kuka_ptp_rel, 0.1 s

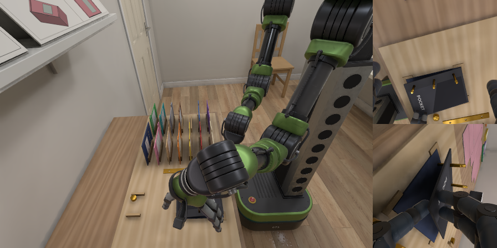R joints -61 28 70 -4 -79 1, 441 398 852, 47 73 -50, 21 46 86, 7, tips 0 -12 145, 12 12 147, -12 12 147. L joints 44 31 95 37 -103 132, 527 558 963, 0 -2 -100, 94 -35 0, 126, tips 0 75 145, 12 -74 147, -12 -74 147. Torso joints 583. Base. Camera 505 800 1452, 4 -79 -62, -100 0 -7

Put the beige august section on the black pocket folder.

R: PTP_REL {A1 0.02, A2 -1.48, A3 2.49, A4 0.28, A5 -1.29, A6 -0.05}
R: GRIP(6.6)
L: PTP_REL {A1 0.01, A2 0.02, A3 -0.08, A4 0.00, A5 0.03, A6 -0.03}
